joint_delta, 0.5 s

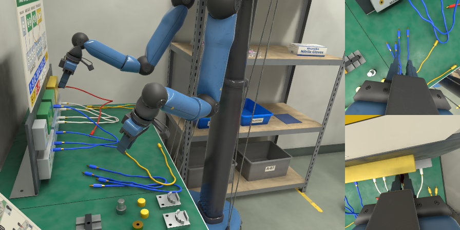R joints 1 22 95 1 -93 -1, 637 -219 186, 41 0 -91, 0 -100 0, 12. L joints 35 -2 118 28 -108 -67, 418 335 146, 34 -31 -89, -67 -74 0, 24. Torso joints 737. Base. Camera 528 1147 613, -29 -87 -39, -96 28 7

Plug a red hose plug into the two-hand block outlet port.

R500484526498504499489 L501499502501500499500 B501500501
